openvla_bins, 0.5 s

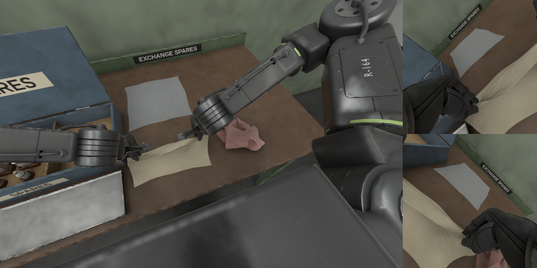R -9 7 523, 5 65 76, -34 -71 62, 0, tips 13 30 104, 20 43 106, 6 42 104, -8 36 47, -18 35 42. L -207 68 485, 5 65 76, 34 70 -62, 0, tips 12 -29 105, 20 -40 105, 6 -42 105, -8 -36 47, -18 -35 43. Base. Head -20 58. Camera 540, 0 -53 -85

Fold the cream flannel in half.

131 118 96 107 135 123 0 128 128 128 128 128 128 128 128 128 128 128 128 128 128 128 132 118 96 107 134 124 0 128 128 128 128 128 128 128 128 128 128 128 128 128 128 128 128 128 128 128 128
